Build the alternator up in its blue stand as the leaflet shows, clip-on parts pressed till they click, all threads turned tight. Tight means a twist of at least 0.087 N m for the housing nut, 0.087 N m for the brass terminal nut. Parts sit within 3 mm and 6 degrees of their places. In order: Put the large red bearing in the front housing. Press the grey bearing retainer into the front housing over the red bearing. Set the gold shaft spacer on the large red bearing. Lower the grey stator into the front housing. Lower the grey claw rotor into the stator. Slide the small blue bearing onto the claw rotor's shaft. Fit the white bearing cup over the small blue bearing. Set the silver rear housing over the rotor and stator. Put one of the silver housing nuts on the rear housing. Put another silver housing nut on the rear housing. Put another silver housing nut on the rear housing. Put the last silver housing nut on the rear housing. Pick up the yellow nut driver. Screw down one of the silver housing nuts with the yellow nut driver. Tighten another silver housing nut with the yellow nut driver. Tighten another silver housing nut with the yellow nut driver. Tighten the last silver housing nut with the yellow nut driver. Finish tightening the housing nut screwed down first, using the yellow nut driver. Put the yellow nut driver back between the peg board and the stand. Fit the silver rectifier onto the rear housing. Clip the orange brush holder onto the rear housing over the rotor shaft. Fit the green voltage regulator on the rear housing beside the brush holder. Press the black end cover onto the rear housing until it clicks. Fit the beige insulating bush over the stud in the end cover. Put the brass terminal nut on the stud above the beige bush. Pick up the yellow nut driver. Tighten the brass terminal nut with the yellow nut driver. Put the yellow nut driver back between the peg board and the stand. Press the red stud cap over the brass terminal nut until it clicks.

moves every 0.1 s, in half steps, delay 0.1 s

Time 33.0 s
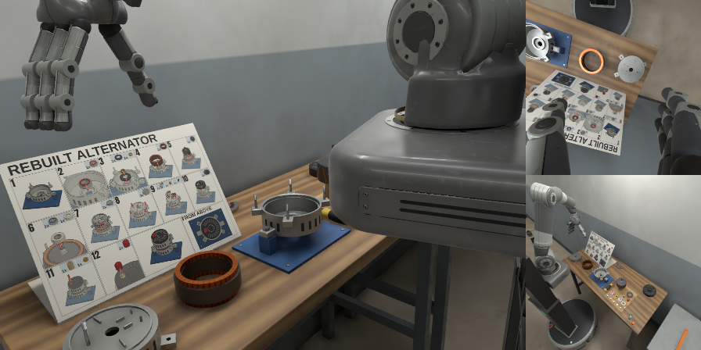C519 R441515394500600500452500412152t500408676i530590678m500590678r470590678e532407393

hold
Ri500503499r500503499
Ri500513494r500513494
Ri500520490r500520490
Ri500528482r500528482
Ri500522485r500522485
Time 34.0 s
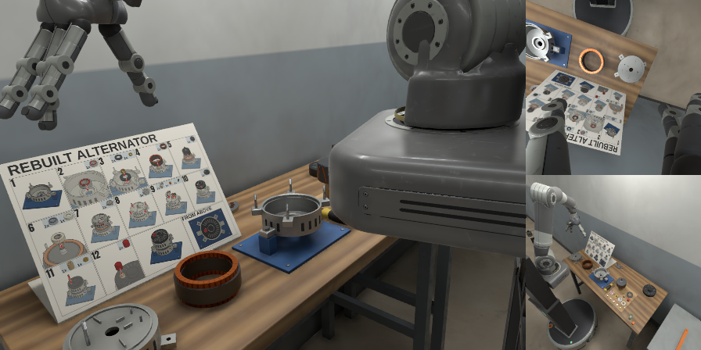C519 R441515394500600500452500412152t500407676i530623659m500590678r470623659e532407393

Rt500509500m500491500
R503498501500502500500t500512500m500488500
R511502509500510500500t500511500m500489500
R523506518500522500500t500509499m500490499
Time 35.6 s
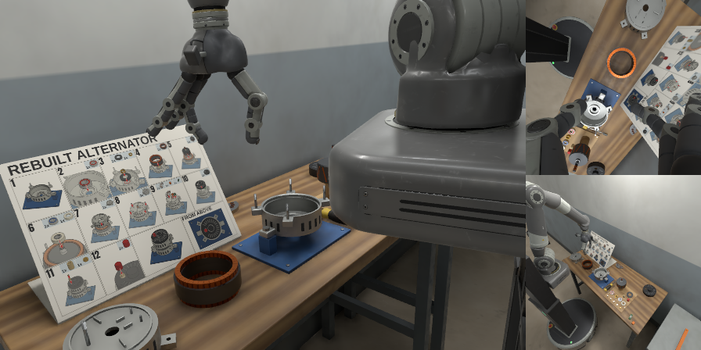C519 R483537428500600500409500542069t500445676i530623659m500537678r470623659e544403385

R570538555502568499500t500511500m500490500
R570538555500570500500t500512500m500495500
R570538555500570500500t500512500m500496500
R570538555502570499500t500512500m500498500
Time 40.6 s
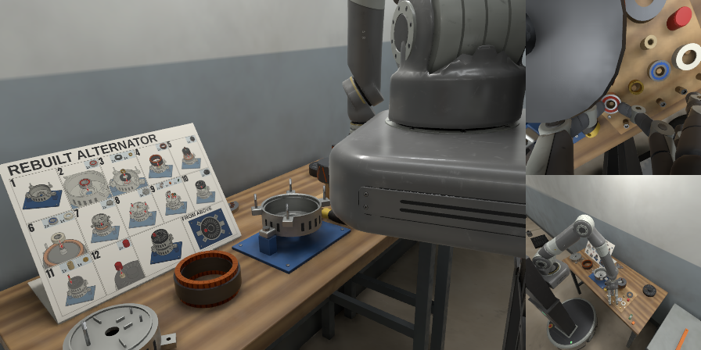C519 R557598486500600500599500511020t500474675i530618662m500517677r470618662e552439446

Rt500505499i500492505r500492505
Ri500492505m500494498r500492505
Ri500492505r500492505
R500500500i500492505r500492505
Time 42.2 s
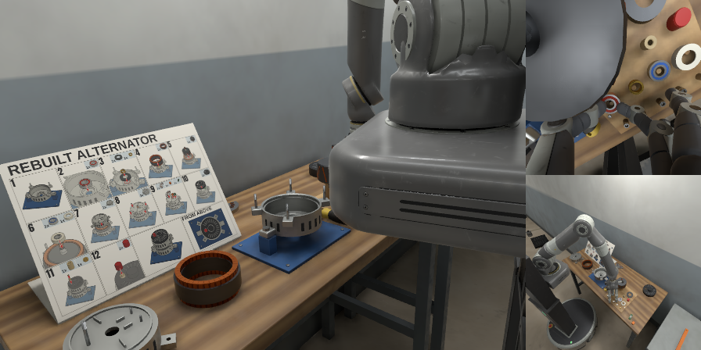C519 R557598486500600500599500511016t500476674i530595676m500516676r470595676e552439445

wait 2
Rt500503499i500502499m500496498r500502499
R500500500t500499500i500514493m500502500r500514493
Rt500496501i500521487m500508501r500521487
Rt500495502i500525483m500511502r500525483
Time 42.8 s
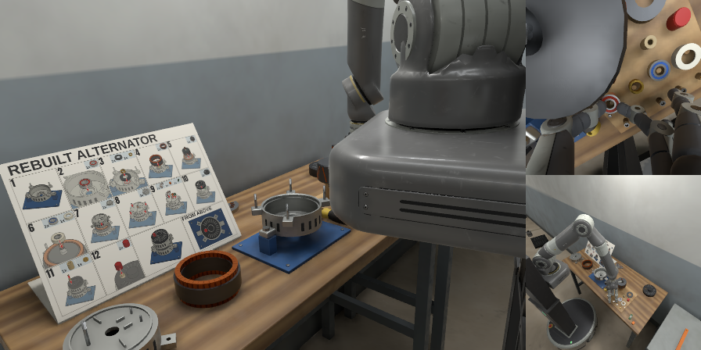C519 R557598486500600500599500511017t500476674i530602673m500516676r470602673e552438445

Ri500516489r500516489
Ri500510492r500510492
Rt500499500i500505496r500505496
hold
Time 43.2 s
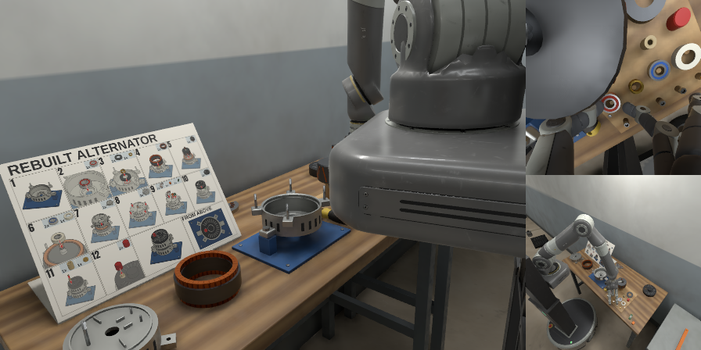C519 R557597486500600500599500511031t500472676i530623658m500526678r470623658e552438445

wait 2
R500498500
R500494500
R500486500
R500476500
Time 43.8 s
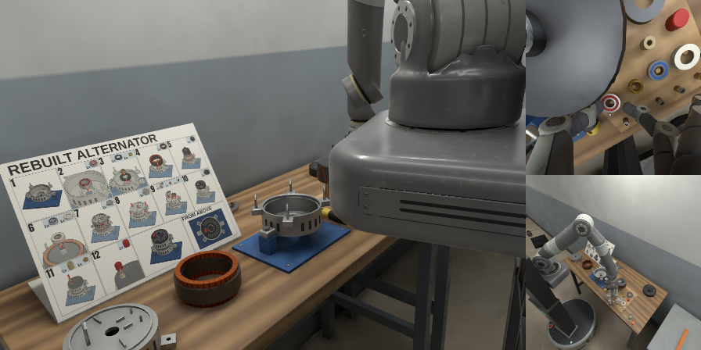C519 R557596486500600500599500511032t500471676i530625657m500526678r470625657e552438445

R500472500
R500478500
R500486500
hold
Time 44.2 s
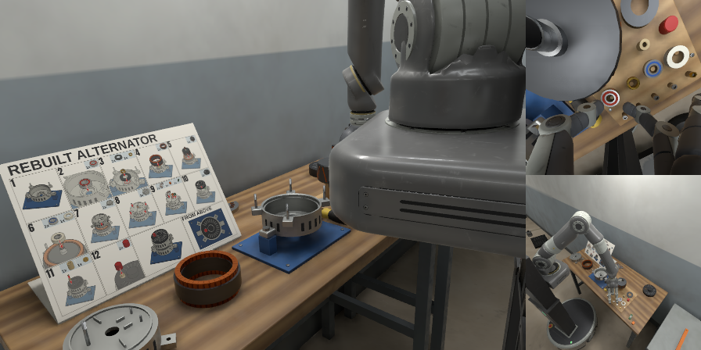C519 R557591486500600500599500511032t500471676i530625657m500526678r470625657e552434441

hold
hold
R500498500
R500496500
R500496500
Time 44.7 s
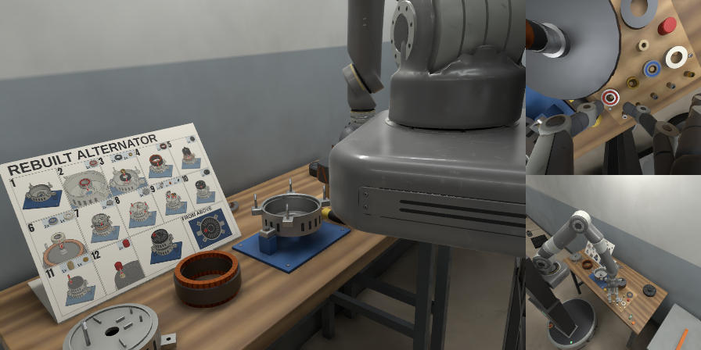C519 R557591486500600500599500511032t500471676i530625657m500526678r470625657e552434441

R500496500
R500498500
R500502500
R500504500
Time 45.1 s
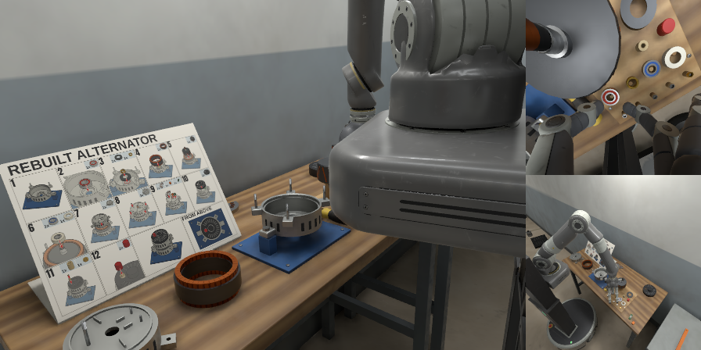C519 R557590486500600500599500511032t500471676i530625657m500526678r470625657e552433441

R500506500
hold
hold
hold
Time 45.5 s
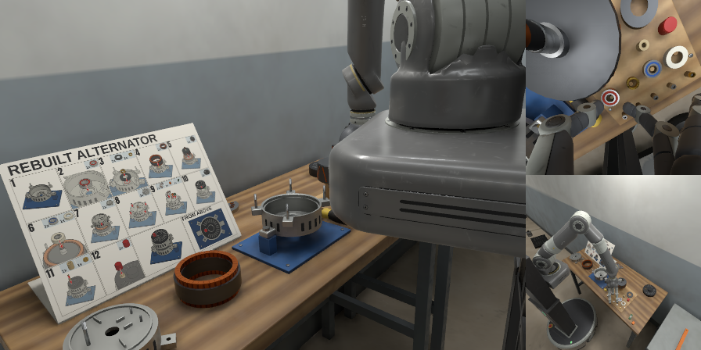C519 R557591486500600500599500511032t500471676i530625657m500526678r470625657e552434441

R497504499
R496512499
R496520499
R496524499
R497526499
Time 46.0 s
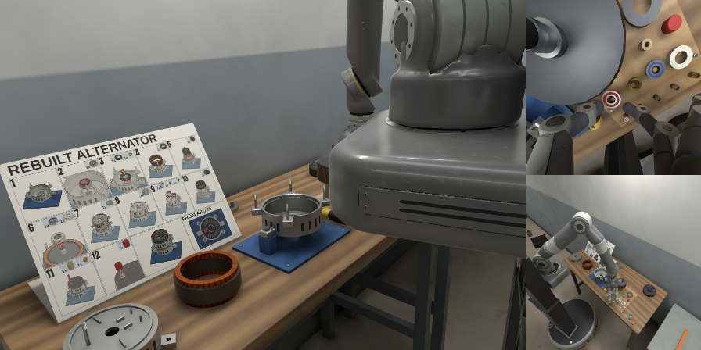C519 R556594486500600500599500511032t500471676i530625657m500526678r470625657e551436443

R499522498
R499514498
R500506500
hold
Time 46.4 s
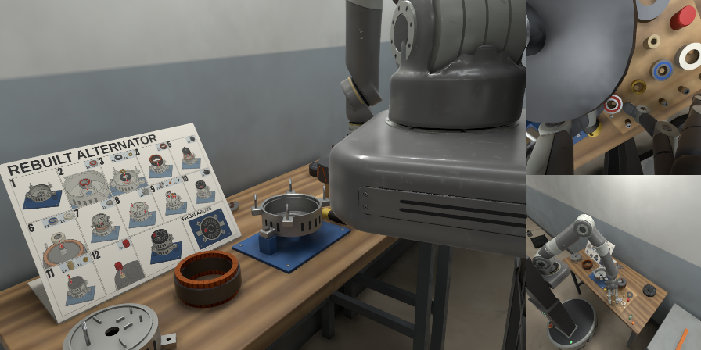C519 R556598486500600500599500511032t500472676i530625657m500526678r470625657e551439446

hold
Rm500496500
Rm500495500
Rm500495500
Rm500495500
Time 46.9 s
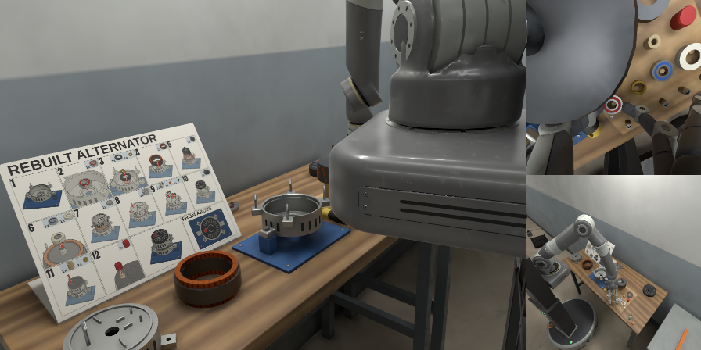C519 R556598486500600500599500511029t500471676i530625657m500524678r470625657e551439446

Rt500501499m500498499
Rt500505499i500498502m500494498r500498502
Ri500495505m500494498r500495505
Ri500493506m500494498r500493506
Rt500504499i500493506m500494498r500493506
Rt500505499i500493505m500493498r500493505
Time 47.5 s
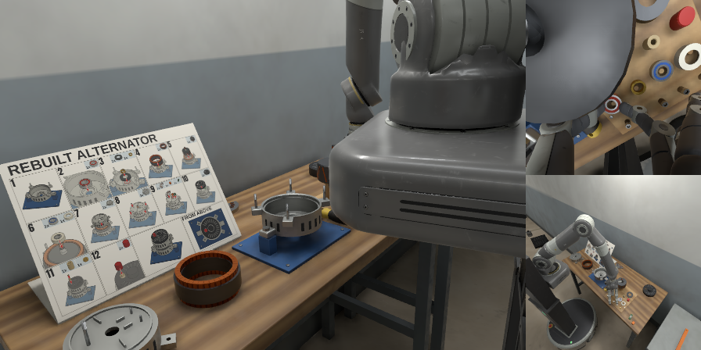C519 R556598486500600500599500511022t500474675i530621660m500519677r470621660e551439446

Rt500505499i500493505m500493498r500493505
Rt500505499i500494505m500492498r500494505
R497502499i500492505m500491497r500492505
Ri500492505r500492505
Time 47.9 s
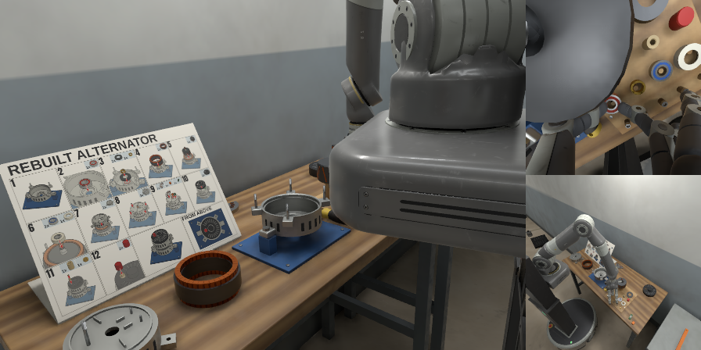C519 R556598486500600500599500511016t500478674i530613667m500518677r470613667e551439446

R497500499
Ri500493504r500493504
Ri500493504m500492497r500493504
hold
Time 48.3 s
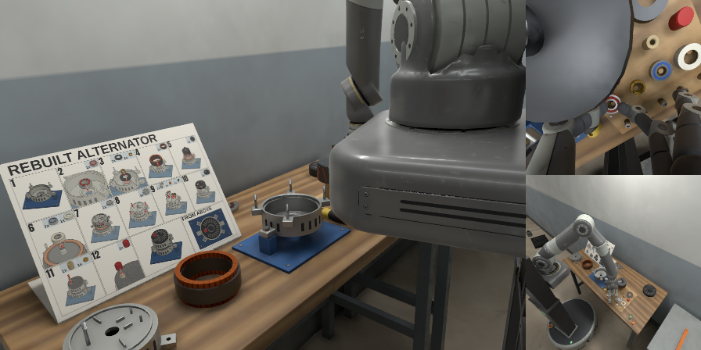C519 R556598486500600500599500511016t500478674i530603672m500518677r470603672e551439445

Ri500496502r500496502
Ri500497501
Rr500498501
Ri500498501r500498501
Ri500497501
R497498499
Rr500499500
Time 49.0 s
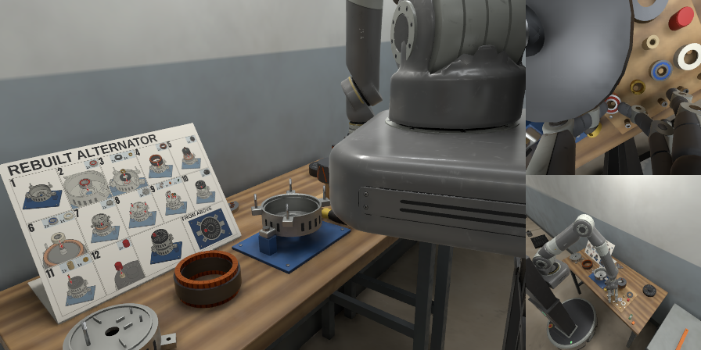C519 R556598486500600500599500511016t500478674i530595676m500518677r470597676e551439445

R497498499
Rr500499500
R497498499r500498500
hold
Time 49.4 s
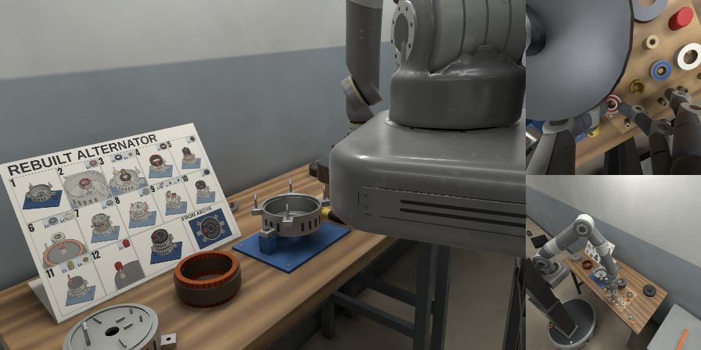C519 R556598486500600500599500511016t500478674i530594676m500518677r470596676e551439445

hold
Ri500501500r500501500
Rt500500499i500508496m500496499r500509496
Rt500496501i500520489m500503500r500520489
Rt500493501i500522487m500508501r500523487
Rt500493502i500519487m500509501r500519487
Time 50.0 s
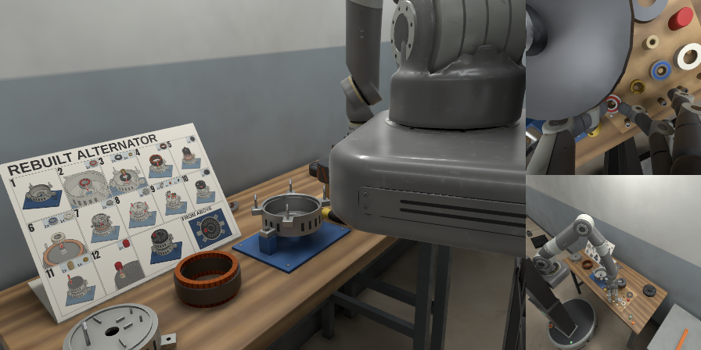C519 R556598486500600500599500511017t500478674i530602673m500518677r470602672e551438445

Ri500514489r500513490
Rr500508493
hold
hold
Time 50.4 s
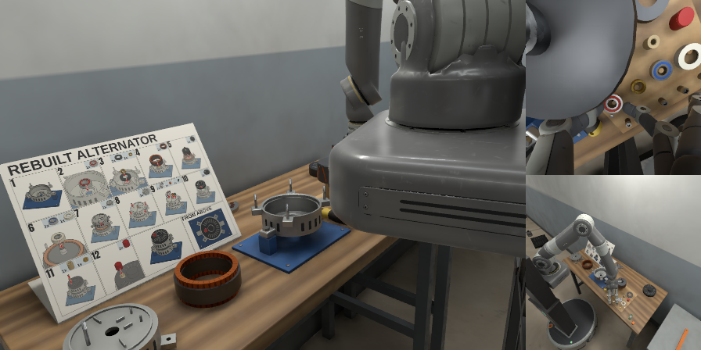C519 R556598486500600500599500511031t500472676i530623658m500526678r470623659e551438445

hold
R500498500
R500496500
R500490500
R500480500
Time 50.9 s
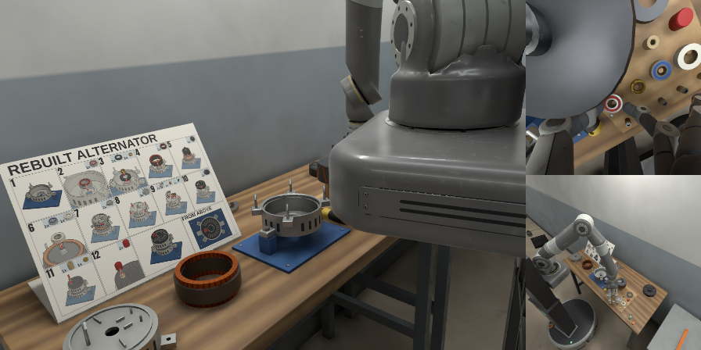C519 R556597486500600500599500511032t500471676i530625657m500527678r470625657e551438445

R500474500
R500476500
R500482500
R500490500
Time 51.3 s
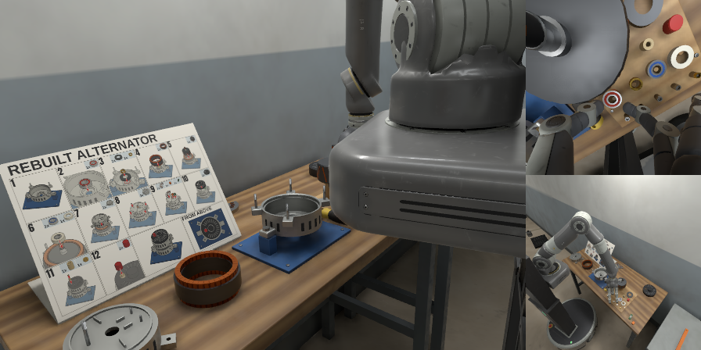C519 R556592485500600500599500511032t500471676i530625657m500527678r470625657e551435442

hold
hold
R500498500
R500494500
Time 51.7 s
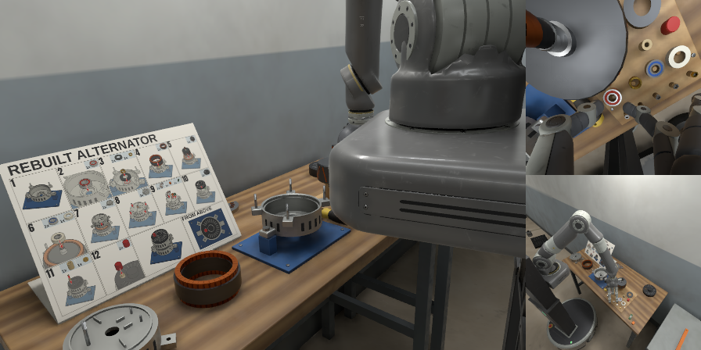C519 R556591485500600500599500511032t500471676i530625657m500527678r470625657e550434441

hold
hold
hold
R501502502
R500504500e509502503
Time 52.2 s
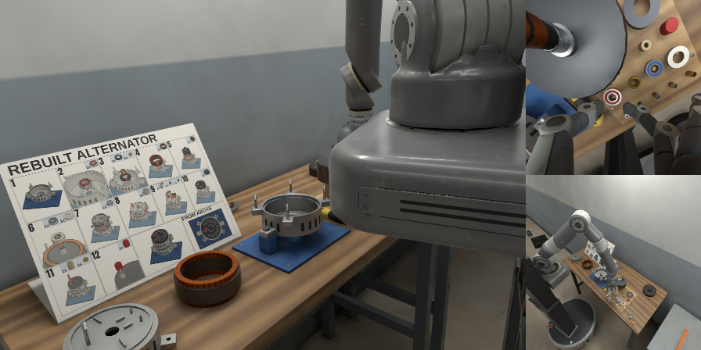C519 R556590486500600500599500511032t500471676i530625657m500527678r470625657e550433441

R500504500
hold
hold
R500500500
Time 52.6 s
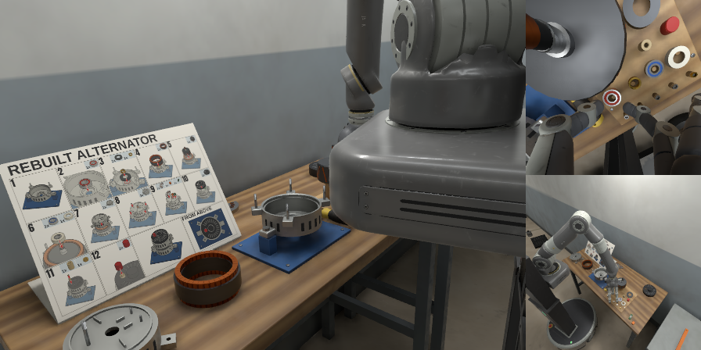C519 R556591486500600500599500511032t500471676i530625657m500527678r470625657e552434441

hold
hold
hold
R499508498
R499518498
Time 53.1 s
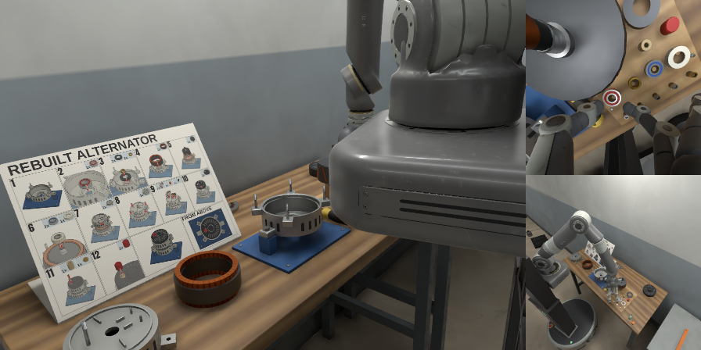C519 R556591486500600500599500511032t500471676i530625657m500527678r470625657e552434442

R500528500
R500530500
R501522497
R502512499
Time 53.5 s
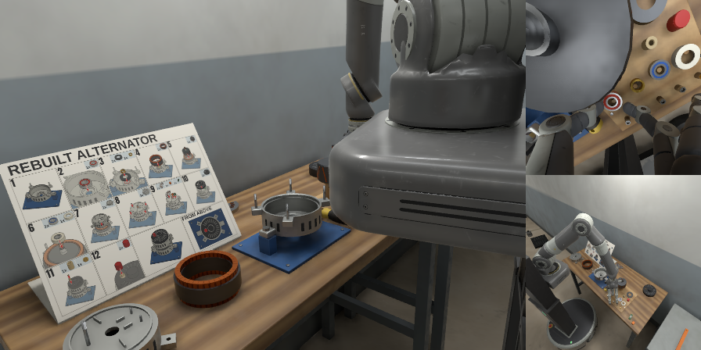C519 R556597486500600500599500511032t500471676i530625657m500527678r470625657e552438445

R500506500
hold
hold
hold
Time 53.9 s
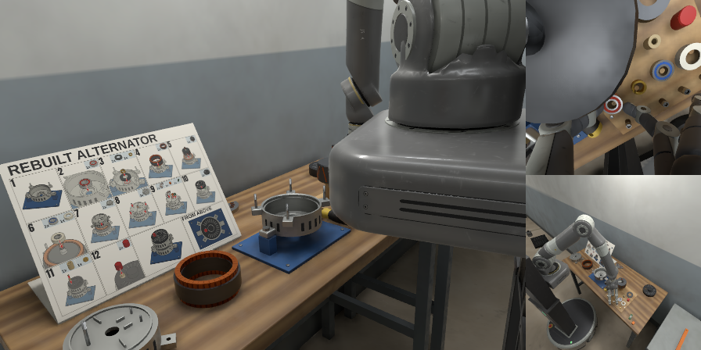C519 R556598486500600500599500511032t500471676i530625657m500527678r470625657e552439446

Rt500501500m500496500
hold
Rm500495500
Rm500495500
Rm500495500
Rt500503499m500498499r500499501
Rt500506498i500497503m500494497r500496504
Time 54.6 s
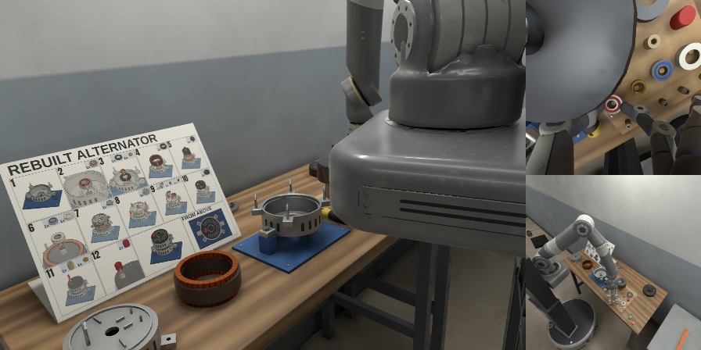C519 R556598486500600500599500511026t500472676i530625657m500521678r470624657e552439446

Ri500494505r500494505
Rt500505499i500493506m500494498r500493506
Rt500504499i500493506m500494499r500492506
Rt500504499i500492506m500493498r500492506
Rt500504499i500492506m500492498r500492506
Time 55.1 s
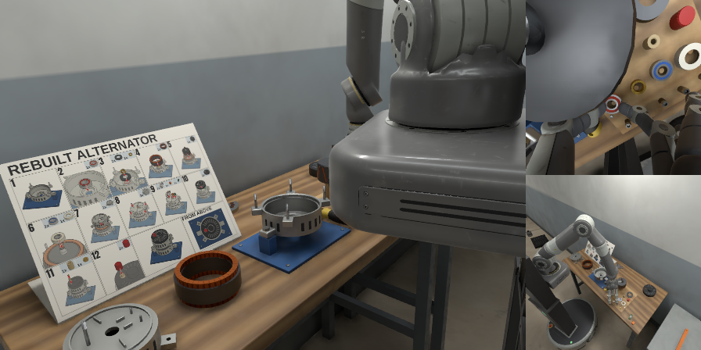C519 R556598486500600500599500511018t500477674i530617663m500518677r470616664e552439446

Rr500492505
Ri500493505r500492505
R497500499i500494504r500492505
Rr500492505
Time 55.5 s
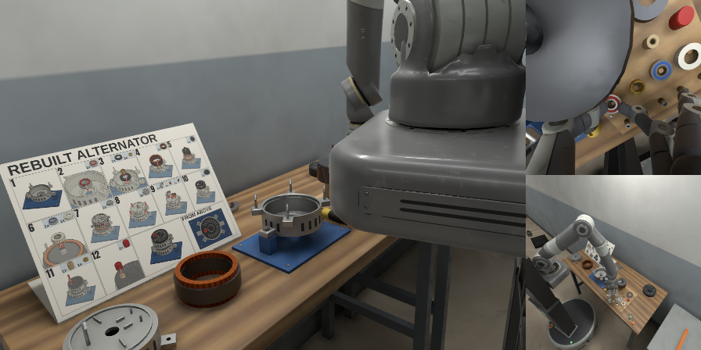C519 R556598486500600500599500511016t500478674i530609670m500518677r470607670e552439446

R497498499i500499501r500492504
Ri500499501
hold
Ri500501499r500496501
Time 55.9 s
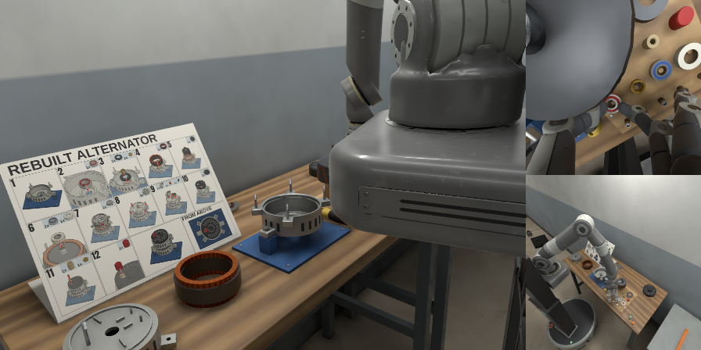C519 R556598485500600500599500511016t500479674i530607671m500518677r470598675e552439445

hold
Rr500498501
hold
hold
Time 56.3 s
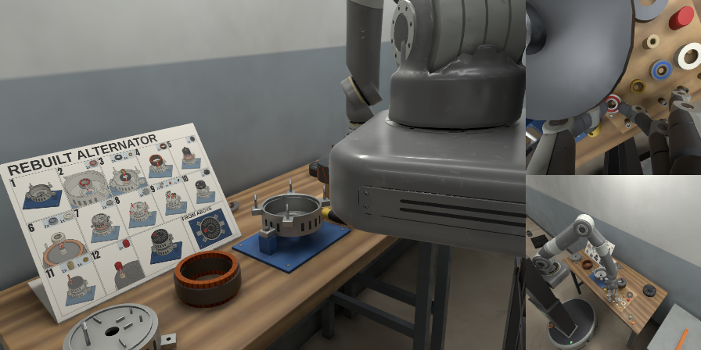C519 R556598485500600500599500511016t500479674i530603674m500518677r470595676e552439445

R500498500
hold
Rm500493497
R498496501
hold
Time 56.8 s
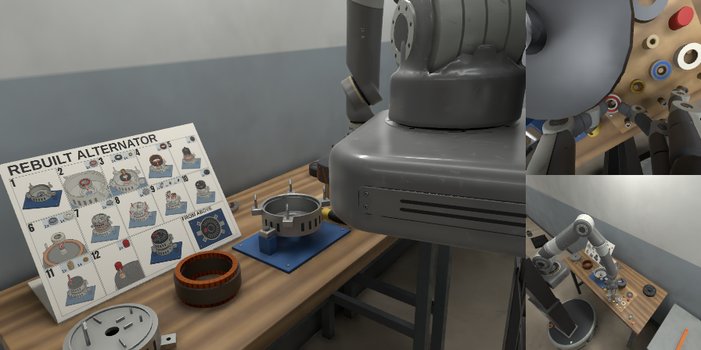C519 R556598486500600500599500511016t500478674i530603674m500517677r470595676e552438445

hold
R497500499
hold
hold
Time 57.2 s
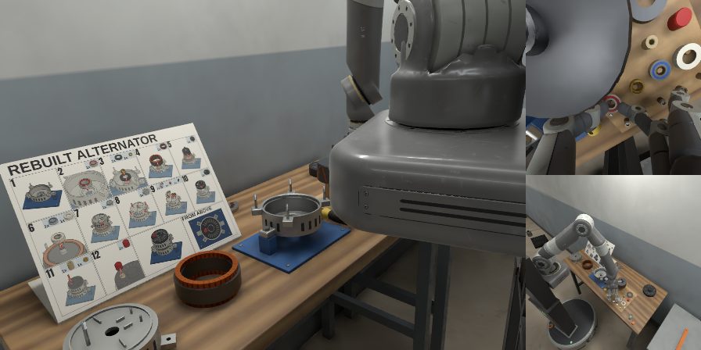C519 R556597486500600500599500511014t500480674i530603674m500517677r470595676e552438445

Rm500494498r500502499
Rt500497501i500508495m500500499r500513493
Rt500493502i500516489m500507501r500517491
Rt500491502i500522483m500509501r500522486
Ri500516487m500509502r500519487
Rm500505501r500514489
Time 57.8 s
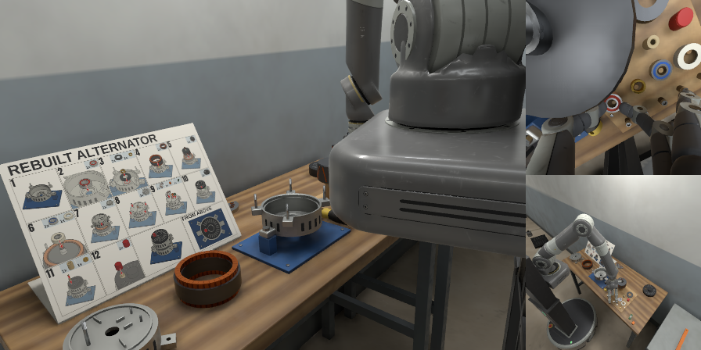C519 R556597485500600500599500511023t500475675i530615665m500522677r470611668e552438445

hold
Ri500505496
hold
hold
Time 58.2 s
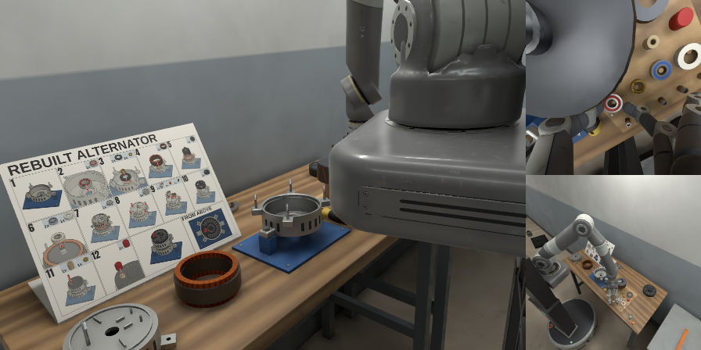C519 R556597485500600500599500511032t500471676i530621660m500527678r470624657e552438445

R502498499i500501499
R500494500
R500488500
R500478500
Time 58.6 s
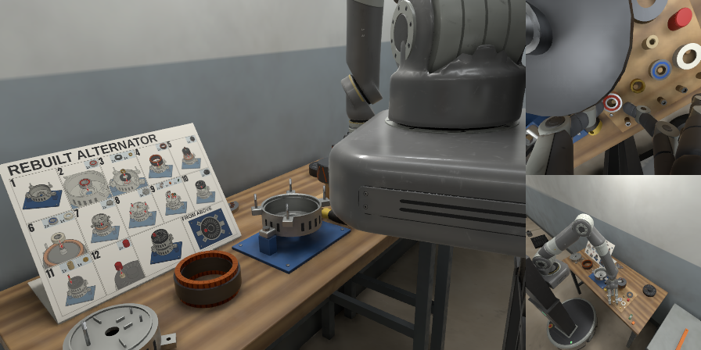C519 R556597485500600500599500511032t500471676i530625657m500527678r470625657e552438445

R500472500
R500476500
R500486500
hold
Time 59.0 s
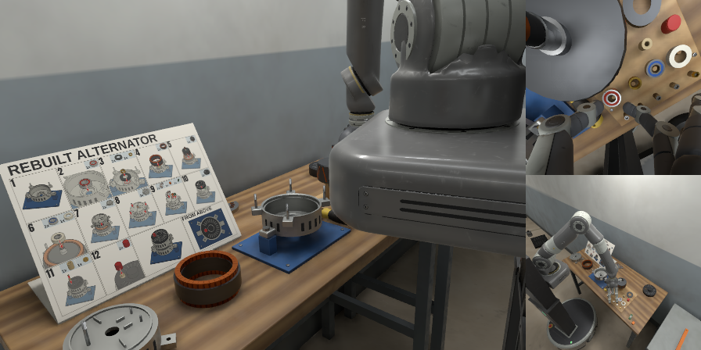C519 R556592485500600500599500511032t500471676i530625657m500527678r470625657e552434442

R500498500
hold
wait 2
R498508501
R498518501
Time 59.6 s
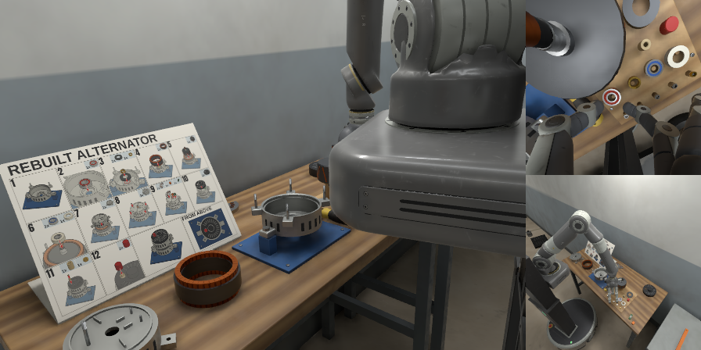C519 R556591485500600500599500511032t500471676i530625657m500527678r470625657e552433441

R498526501
R500528500
R499522498
R499512498
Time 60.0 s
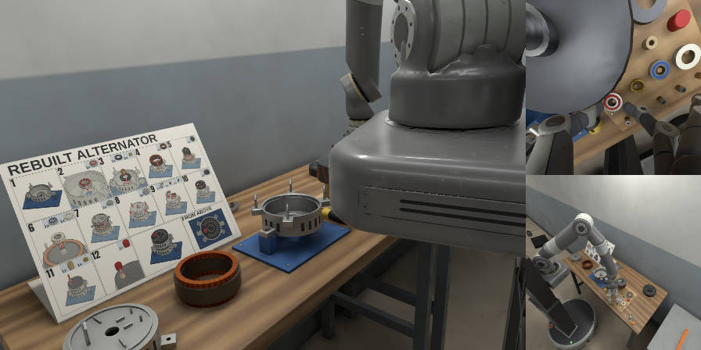C519 R556597486500600500599500511032t500471676i530625657m500527678r470625657e551438445

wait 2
R500500500
hold
Rt500504500m500496500
Rm500495500
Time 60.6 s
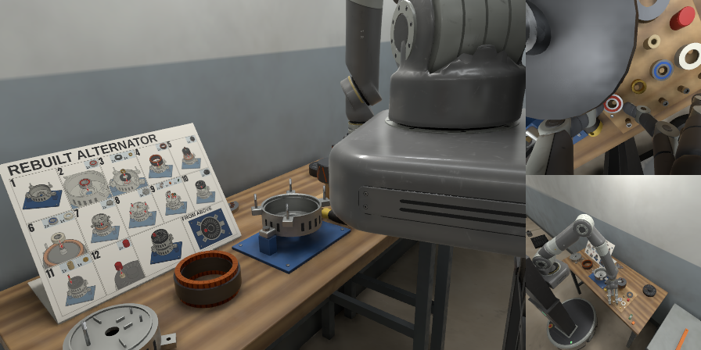C519 R556598485500600500599500511032t500471676i530625657m500527678r470625657e552438445

Rt500505500m500495500
Rt500504500m500495500
Rt500504500m500495500
Rt500504500m500495500
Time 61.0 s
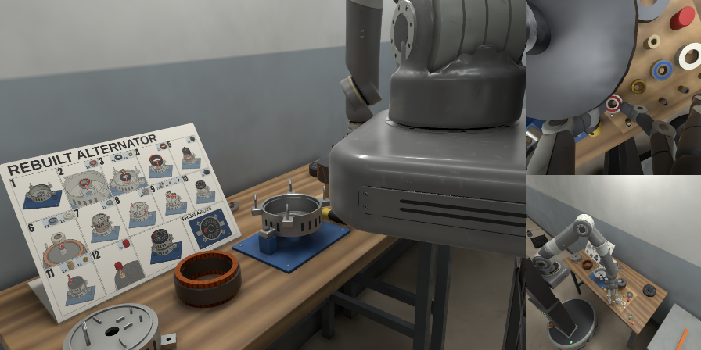C519 R556598485500600500599500511020t500477676i530625657m500520678r470625657e552438445

Rt500504500m500495500
R500500500t500504500m500499500
Rt500504500
Rt500499500m500498499
Rt500502499i500498502m500493498r500498502
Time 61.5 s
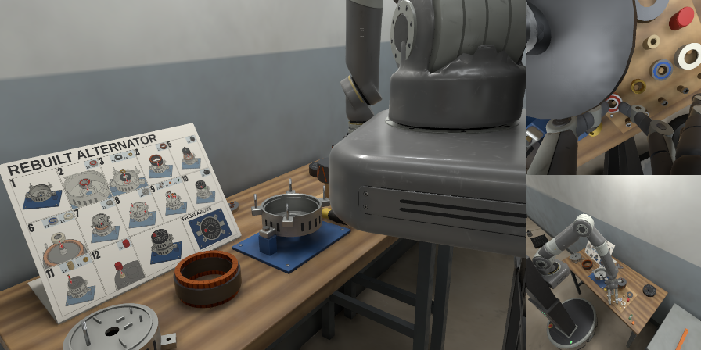C519 R556598485500600500599500511015t500480676i530625657m500519679r470625657e551438445

Rt500505498i500494505m500488496r500493506
Rt500507497i500493506m500486495
Ri500493506r500492506
Ri500492506r500492506
Ri500492506r500492506
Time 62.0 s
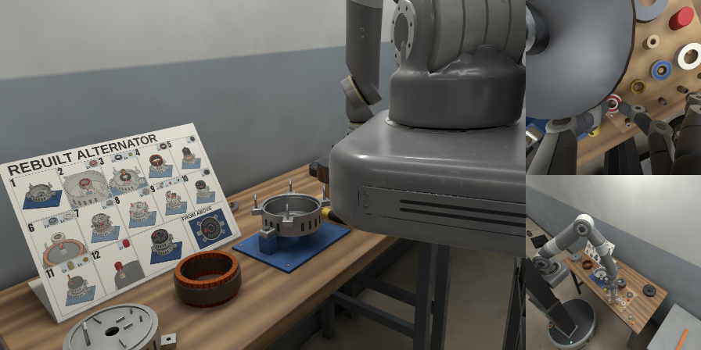C519 R556598485500600500599500511015t500480676i530618662m500518678r470618662e552438445

Ri500492506r500492505
Ri500492505r500492505
R500496500r500492505
R500490500i500497502r500492505
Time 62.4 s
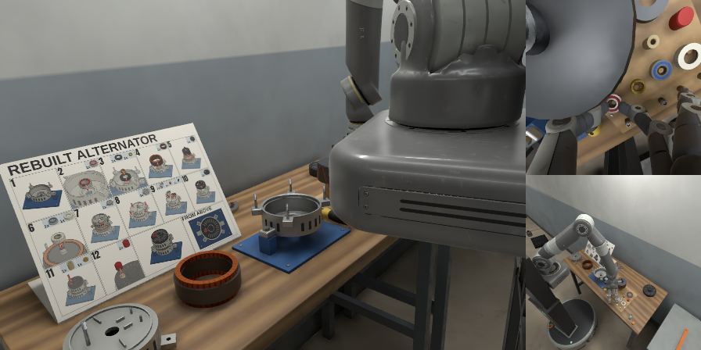C519 R556598485500600500599500511015t500480676i530609669m500518678r470608669e551438445

R500478500i500496502r500492505
R497464499
R497448499
R494438496500502500500i500497502
